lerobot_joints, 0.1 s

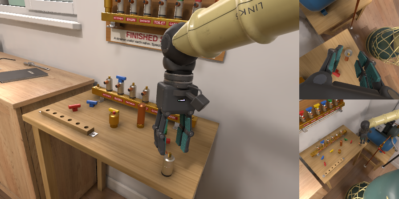R joints 118 44 54 123 101 74 11, 598 -181 861, -6 -11 -99, -86 51 0, 46. Torso joints 560. Camera 283 -379 1131, 68 61 -40, 70 -71 9
{"j1.pos": 117.9, "j2.pos": 44.0, "j3.pos": 54.2, "j4.pos": 122.5, "j5.pos": 100.6, "j6.pos": 73.8, "j7.pos": 10.5, "grip.pos": 41, "t1.pos": 560.0}

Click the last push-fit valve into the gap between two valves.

{"j1.pos": 117.7, "j2.pos": 43.9, "j3.pos": 54.1, "j4.pos": 122.4, "j5.pos": 100.4, "j6.pos": 73.6, "j7.pos": 10.6, "grip.pos": 41, "t1.pos": 559.9}
